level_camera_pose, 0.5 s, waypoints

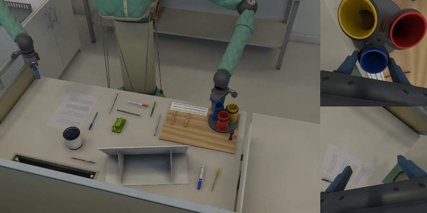R -769 1298 1540, 0 100 0, -48 0 88, 110. L 286 1413 1339, -1 100 1, -71 0 -71, 70. Base. Camera 1519, -2 72 69, 100 3 0
R308825635500600500452500588110 L571853585499600501429500429070 B500500500

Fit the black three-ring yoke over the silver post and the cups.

R307825635 L571857585499600501429500429088
